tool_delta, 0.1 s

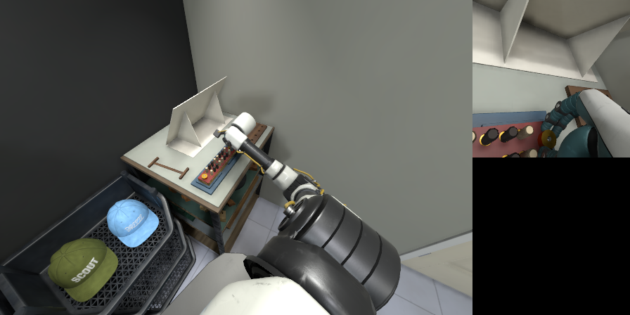R -23 538 594, 0 100 1, -40 -1 92, 16, tips 14 32 124, 24 63 126, 6 63 125, -9 41 57, -21 41 52. Base. Head -46 45. Camera 603, 1 72 69, 100 -1 0

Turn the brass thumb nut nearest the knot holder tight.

R500500500500500477501t500498500i500502500m500502500r500499500l500499501 B500500500
